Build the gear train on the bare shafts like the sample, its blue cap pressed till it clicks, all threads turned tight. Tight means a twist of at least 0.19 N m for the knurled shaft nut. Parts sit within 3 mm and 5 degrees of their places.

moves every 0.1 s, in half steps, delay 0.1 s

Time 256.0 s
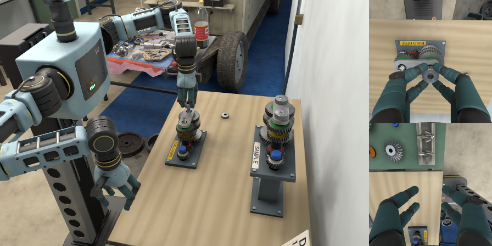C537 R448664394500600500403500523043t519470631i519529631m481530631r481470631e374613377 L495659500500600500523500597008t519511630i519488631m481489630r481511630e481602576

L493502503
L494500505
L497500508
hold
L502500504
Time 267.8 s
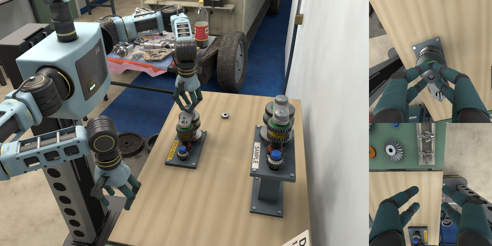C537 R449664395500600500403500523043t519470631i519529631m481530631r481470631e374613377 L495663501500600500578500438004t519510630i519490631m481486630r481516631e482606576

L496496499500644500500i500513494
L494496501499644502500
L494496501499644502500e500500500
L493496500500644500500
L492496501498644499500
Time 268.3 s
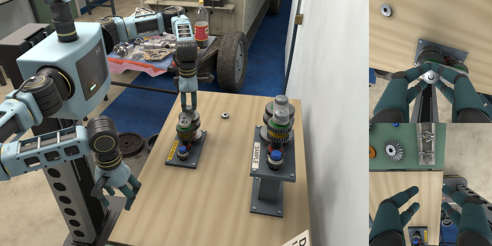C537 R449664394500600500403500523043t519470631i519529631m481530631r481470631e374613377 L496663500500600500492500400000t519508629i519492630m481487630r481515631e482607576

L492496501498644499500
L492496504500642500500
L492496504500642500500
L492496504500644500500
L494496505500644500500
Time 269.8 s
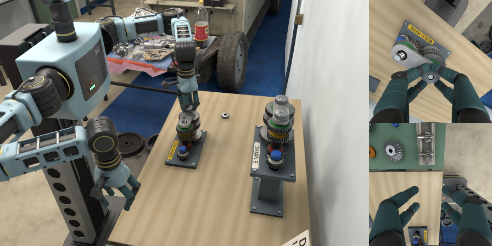C537 R448664394500600500403500523043t519470631i519529631m481530631r481470631e374613377 L495663500500600500469500595000t519507629i519492630m481487630r481515630e482609576

hold
hold
L498498503500500500500
hold
hold
hold
L498498503500500500500
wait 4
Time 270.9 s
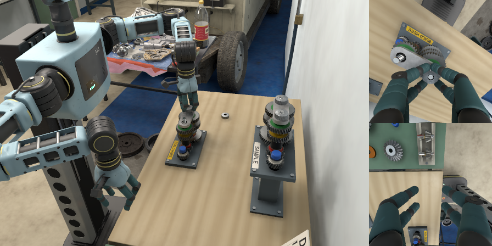C537 R448664394500600500403500523043t519470631i519529631m481530631r481470631e374613377 L495663500500600500473500596000t519507629i519492630m481487630r481515630e482609576

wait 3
L499498504500496500500i500512494
L498496506500494500500t499498499i500507496m500510496r500489496
L498496506500492500500t499506501i500497500m500501499r500498499
L498496506500484500500t499512502i500489502m500495501r500504501
L499496504500448500500t500512502i500488502m500494501r500505501
L499496504500408500500t500511501i500488501m500494500r500506500
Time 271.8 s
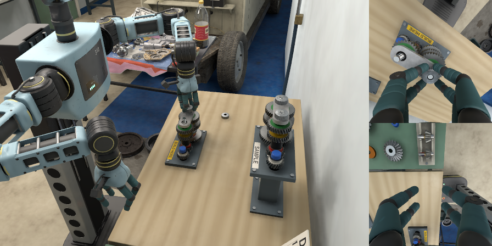C537 R448664394500600500403500523043t519470631i519529631m481530631r481470631e374613377 L495663500500600500467500594011t519514630i519487630m481483631r481516631e482609576

L500498503500374500500t500505500i500492500m500496500r500504500
L499500502500358500500t500501500i500497500m500499500r500501500
L499500502500352500500i500501500
L498500503498350499500
L498498503498350499500e499490502
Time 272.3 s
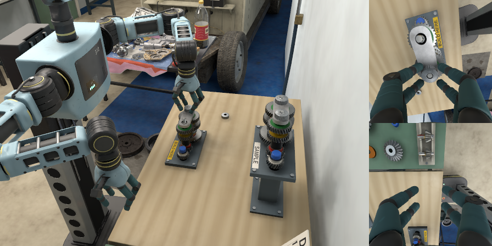C537 R448664394500600500403500523043t519470631i519529631m481530631r481470631e374613377 L495663500500600501411499546026t519521631i519478631m481479631r481520631e482609576

L498498503498350499500
L499498502500350500500
L499498502500350500500
L499500502500352500500
L498500503500352500500
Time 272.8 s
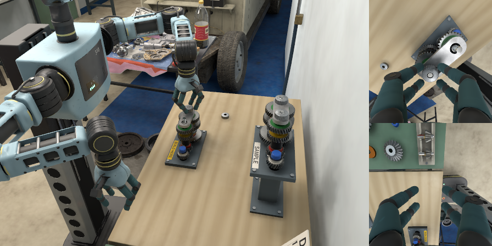C537 R448664394500600500403500523043t519470631i519529631m481530631r481470631e374613377 L495663500500600500414500449024t519520631i519480631m481480631r481520631e482608576

L498500503500350500500
L498498503500350500500
L498498503500350500500
L499498502500350500500
L499500502500350500500e500492500
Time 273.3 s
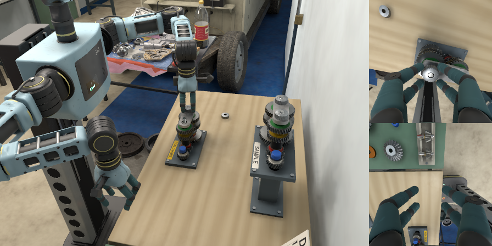C537 R448664394500600500403500523043t519470631i519529631m481530631r481470631e374613377 L495663500500600500509500400024t519520631i519480631m481480631r481520631e482608576

L499500502500350500500
L498500503500350500500
L498500503500350500500
L498498503500350500500
L499498502500350500500
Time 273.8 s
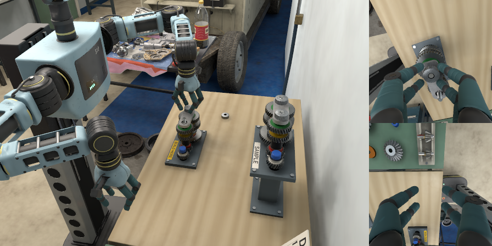C537 R448664394500600500403500523043t519470631i519529631m481530631r481470631e374612377 L495663500500600500590500456024t519520631i519480631m481480631r481520631e482607576

L499498502500350500500e500490497
L499500502500352500500
L498498503500352500500
L498500503500358500500
L498498503500396500500
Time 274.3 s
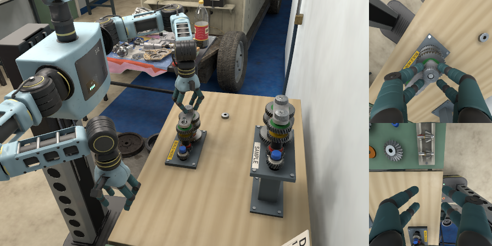C537 R448664394500600500403500523043t519470631i519529631m481530631r481470631e374613377 L495663500500600500585500553024t519520631i519480631m481480631r481520631e482605576

L499500502500440500500
hold
L499500502500492500500
hold
hold
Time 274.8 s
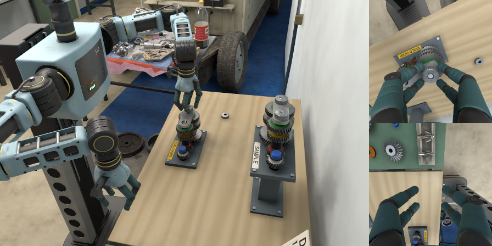C537 R448664394500600500403500523043t519470631i519529631m481530631r481470631e374613377 L495663500500600500561500580024t519520631i519480631m481480631r481520631e482605576

hold
L498500503500502500500t500495500i500505500m500505500r500495500
L498500503500504500500
L498500503500506500500t500495500i500505500r500495500
L499500502500514500500t500495500i500505500m500505500r500495500
L499500502500550500500t500495500i500505500m500501500r500499500
